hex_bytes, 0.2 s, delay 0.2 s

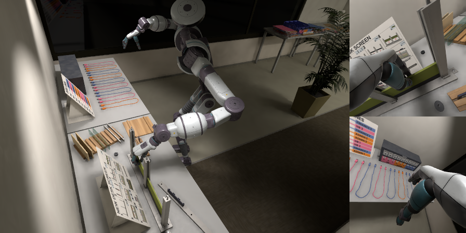R -348 799 2010, 0 100 0, -100 0 -5, 119, tips 21 -14 152, 30 130 154, 6 130 155. L -134 1043 842, -9 100 0, 88 8 47, 3, tips 22 -46 154, 30 -69 155, 6 -70 154. Base. Camera 1150, 5 63 78, 100 -8 0

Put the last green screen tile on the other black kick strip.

800800800800800800000800800800800800800800800800800800800800800800E4980083580A8007C17FF8007C27FF800800800
